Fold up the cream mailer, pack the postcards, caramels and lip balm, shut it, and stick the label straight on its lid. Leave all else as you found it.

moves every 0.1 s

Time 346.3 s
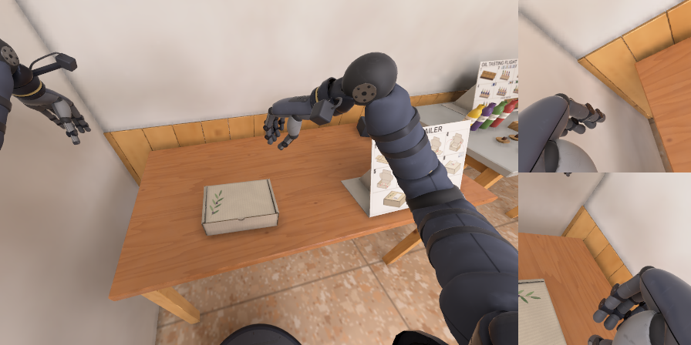C544 R509565345482597514423478559013t515533624i521561626m504561626r488561621l473564609e592579311 L368571364511598484551481416096t515508624i521398626m504398625r488398622l472398604e384560283 E492544

hold
hold
hold
hold
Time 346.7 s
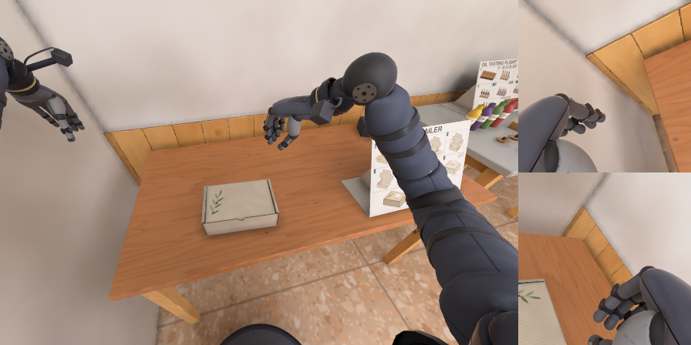C544 R509565345482597514423478559013t515533624i521561626m504561626r488561621l473564609e592579311 L367570364510598484553481417096t515508624i521398626m504398625r488398622l472398604e384559283 E492544

B500500495
B500500486
B500500475
R502500501 B500500465
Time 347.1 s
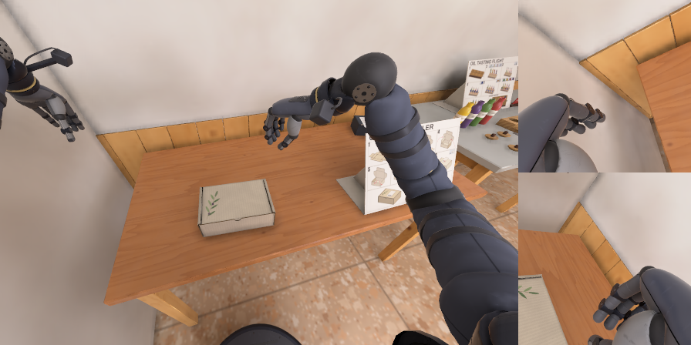C544 R509565345482597514423478559013t515533624i521561626m504561626r488561621l473564609e593579311 L367570364511598484553481417096t515508624i521398626m504398625r488398622l472398604e385559283 E492544

L503500501 B500500457
R502500500 B500500449
B500500441
L501499500 B500500435
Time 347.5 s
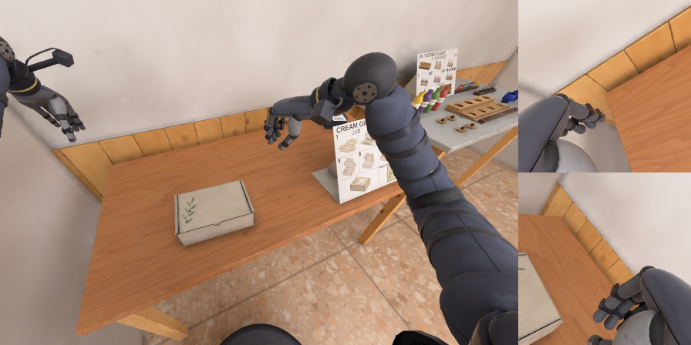C544 R510565345482597514423478559013t515533624i521561626m504561626r488561621l473564609e593579311 L367570364510598484553481417096t515508624i521398626m504398625r488398622l472398604e385559283 E492544

B500500430
R502500499 B500500426
B500500423
L501499500 B500500421
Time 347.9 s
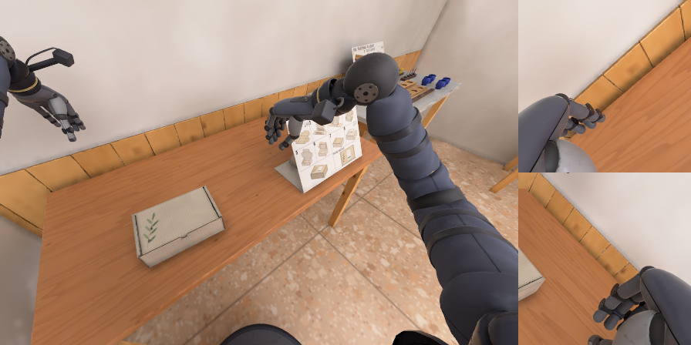C544 R510565345482597514423478559013t515533624i521561626m504561626r488561621l473564609e593579311 L367570364510598484553481417096t515508624i521398626m504398625r488398622l472398604e385559283 E492544

B500500421
B500500422
B500500424
B500500427
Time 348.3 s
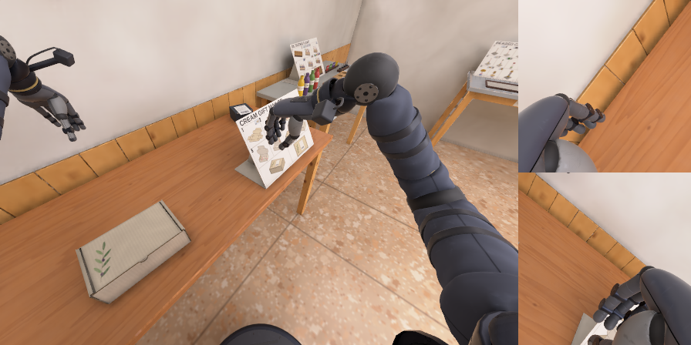C544 R510565345482597513423477559013t515533624i521561626m504561626r488561621l473564609e593579311 L368570364510598484553481417096t515508624i521398626m504398625r488398622l472398604e385559284 E492544

B500500433
L499500499 B500500439
R499499500 B500500446
B500500453
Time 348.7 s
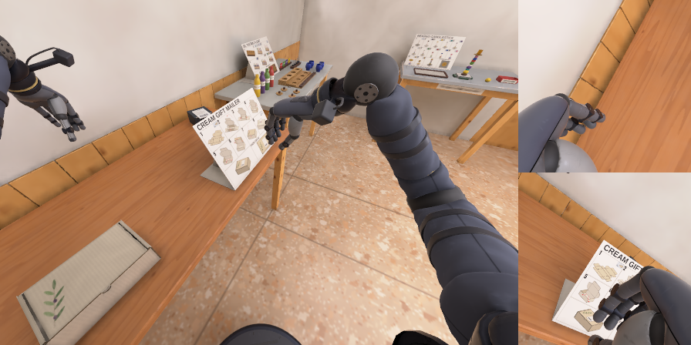C544 R510565345482597513423477559013t515533624i521561626m504561626r488561621l473564609e593579311 L367570364510598484553481417096t515508624i521398626m504398625r488398622l472398604e385559284 E492544

L499500499 B500500462
R499500499 B500500471
L498500499 B500500481
R498500500 L498500499 B500500491
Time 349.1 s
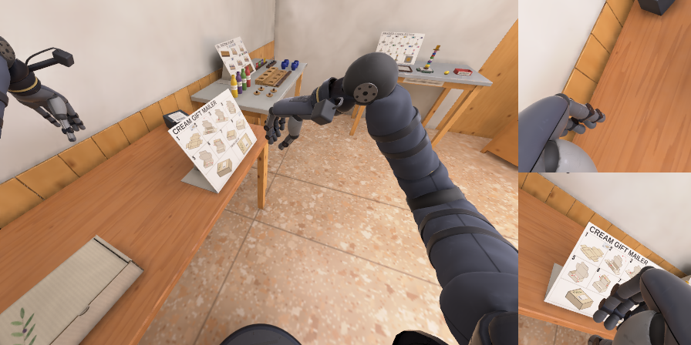C544 R510565345482597514423477559013t515533624i521561626m504561626r488561621l473564609e592579311 L367570364510598484553481417096t515508624i521398626m504398625r488398622l472398604e384559283 E492544

R498500500 L498500498 B503500497
B511500497
B522500494
B532500491
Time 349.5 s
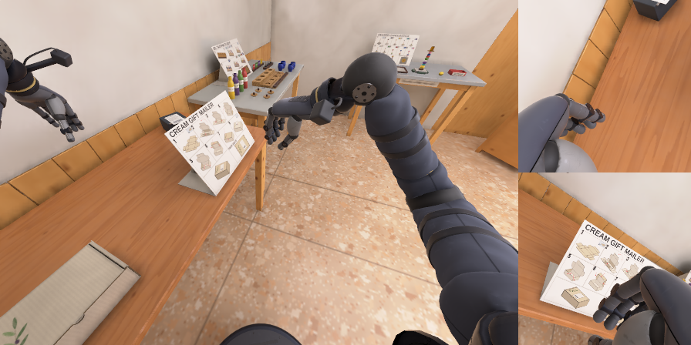C544 R509565345482597514423477559013t515533624i521561626m504561626r488561621l473564609e593579314 L367569364510598485553482417096t515508624i521398626m504398625r488398622l472398604e384559286 E492544

B540499487
B548499484
B555499484
B560499483
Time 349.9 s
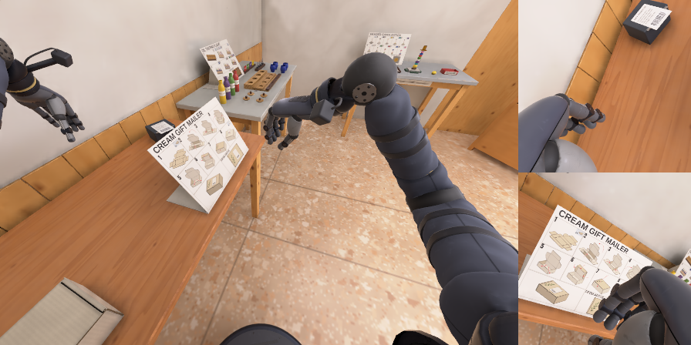C544 R509565345482597514423477559013t515533624i521561626m504561626r488561621l473564609e592579312 L367570364510598484553481417096t515508624i521398626m504398625r488398622l472398604e384559284 E492544

B563499481
B565499480
L501500501 B566499479
B565499480
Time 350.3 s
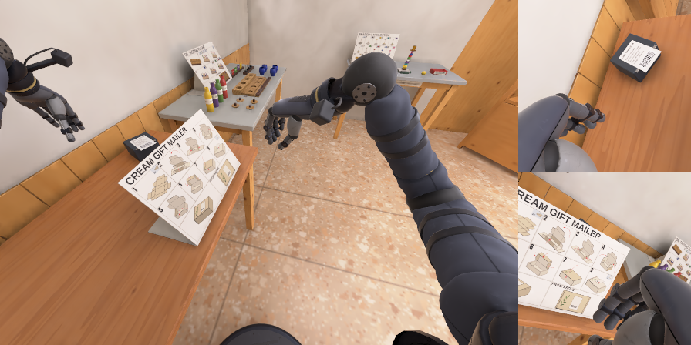C544 R509565345482597514423478559013t515533624i521561626m504561626r488561621l473564609e593579311 L367570363510598484553481417096t515508624i521398626m504398625r488398622l472398604e385559283 E492544

B561499481
B556499482
B551499484
B544499487
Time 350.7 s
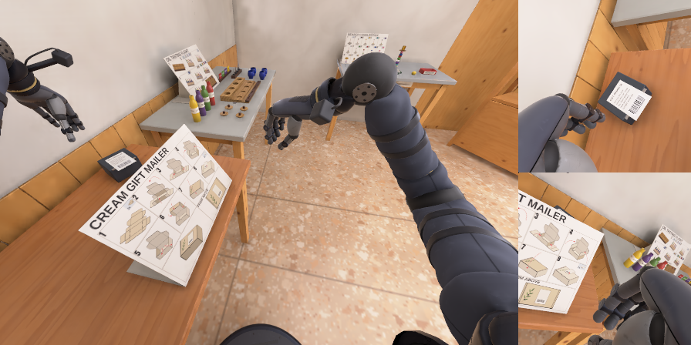C544 R509565345482597513423478559013t515533624i521561626m504561626r488561621l473564609e592579311 L367570363510598484553481417096t515508624i521398626m504398625r488398622l472398604e385559283 E492544

B535499490
B525500493
B515500497
hold
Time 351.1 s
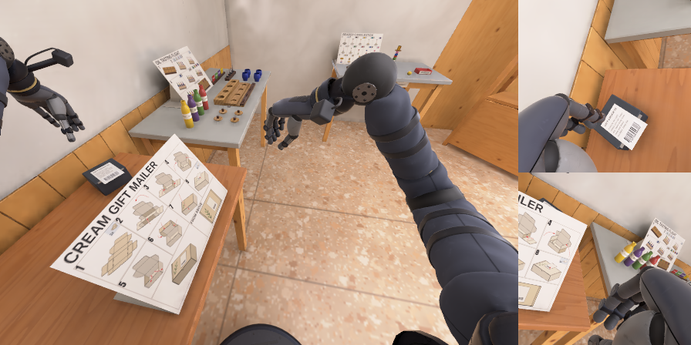C544 R509565345482597513423478559013t515533624i521561626m504561626r488561621l473564609e592579310 L367570363510598484553481417096t515508624i521398626m504398625r488398622l472398604e385559282 E492544

hold
L500498497
hold
hold
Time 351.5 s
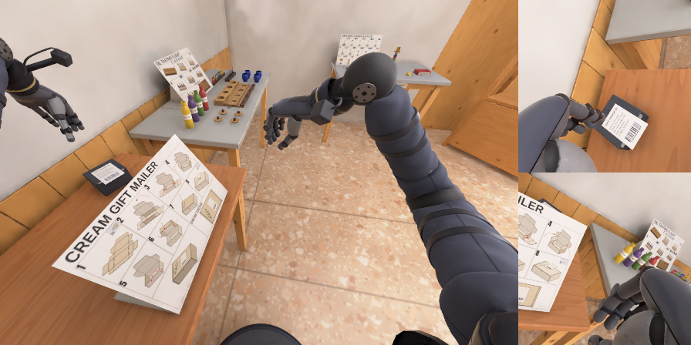C544 R509565345482597514423477559013t515533624i521561626m504561626r488561621l473564609e592579311 L367570363510598484553481417096t515508624i521398626m504398625r488398622l472398604e384559284 E492544

hold
hold
hold
hold
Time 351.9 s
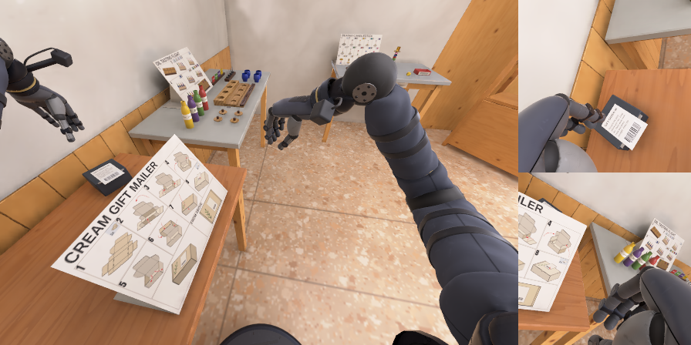C544 R509565345482597514423478559013t515533624i521561626m504561626r488561621l473564609e592579311 L367570363510598484553481417096t515508624i521398626m504398625r488398622l472398604e384559283 E492544

hold
Ll500501501
Lt500501500i501499500r500502500
Lt500502500i502498500m500498500r500524499l501510504
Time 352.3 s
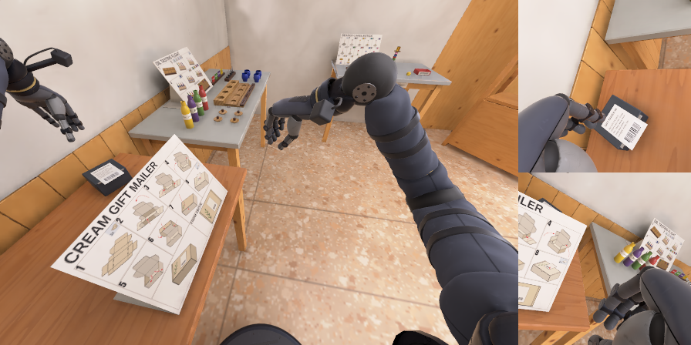C544 R509565345482597514423478559013t515533624i521561626m504561626r488561621l473564609e592579311 L367570363510598484553481417096t515509624i521398626m504398625r488398622l472399604e384559283 E492544

Lt500503499i503497499m501497500r501553481l504539503
Li502497499m502496500r502557455l507559481
Lr502536450l505549456
Ll503523457
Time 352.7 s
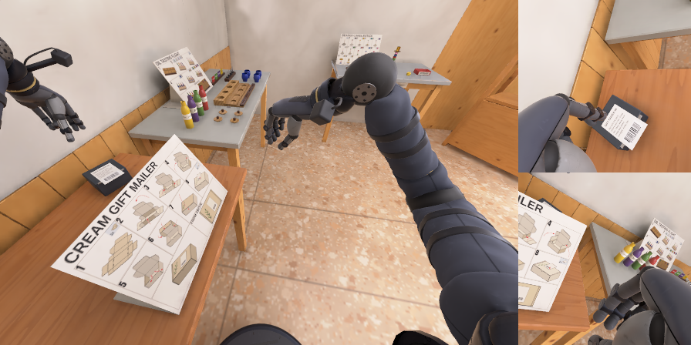C544 R509565345482597514423478559013t515533624i521561626m504561626r488561621l473564609e592579311 L367570363510598484553481417096t515511623i523397625m506394626r489460581l478459587e384559283 E492544

Ll500501476
Lt500501500r501501497l500499491
Lr500500498
Lr500499497l501500497
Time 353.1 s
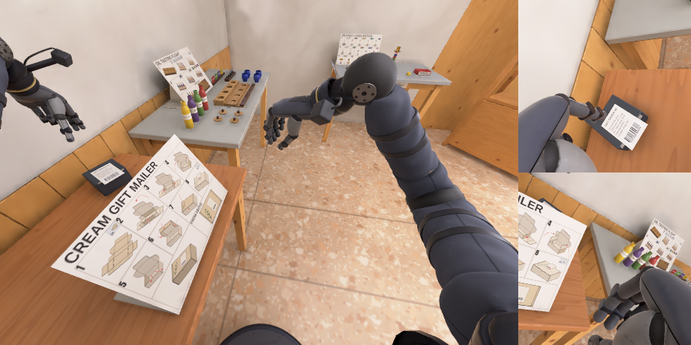C544 R509565345482597514423478559013t515533624i521561626m504561626r488561621l473564609e592579311 L367570363510598484553481417096t515512623i523396625m506394626r490461569l478461561e384559283 E492544

L500502498501500501500t500495502i500505501m500505500
L498512493504499503500t500487502i500512501m500512500
L497522488507498504500
L497526486508498505500t500488500m500511500
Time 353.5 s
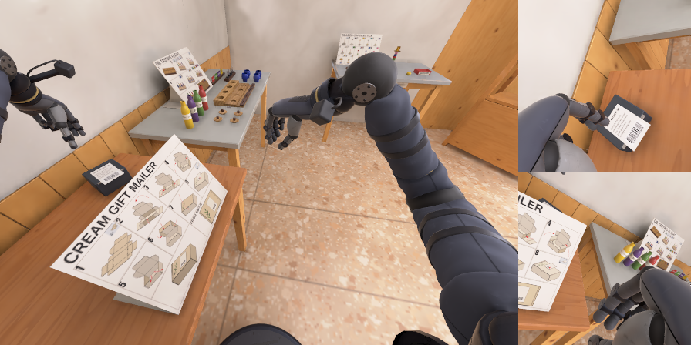C544 R509565345482597513423478559013t515533624i521561626m504561626r488561621l473564609e592579311 L366575361506599490555488417081t515502625i523408627m506404626r490460567l479461560e380566277 E492544

L497526486508499505500t500491500i501506499m500512500
L497526486508499505500t500491499i501508499m500512499
L498526486508498506500t500490500i500509500m500512500
L498526486508498506500t500490500i500511500m500512500
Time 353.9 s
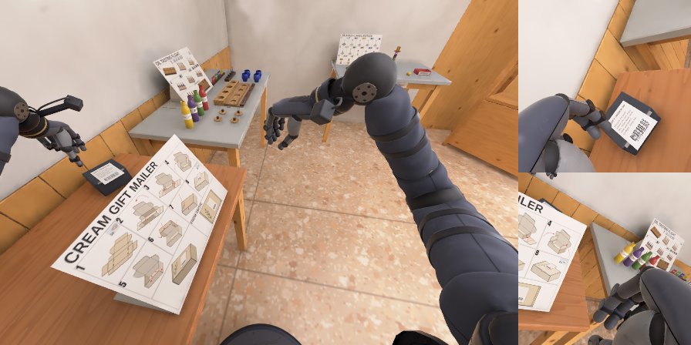C544 R509565345482597513423478559013t515533624i521561626m504561626r488561621l473564609e592579311 L365587355497600503557504418059t515490624i524416625m506418625r490460567l479461560e374577263 E492544

L497527486508499505500t500490500i500512500m500512500
L497527486508499505500t500491500i500511500m500505500
L497527486508498505500t500492500m500504500
L498526486508498505500t500497500m500502500
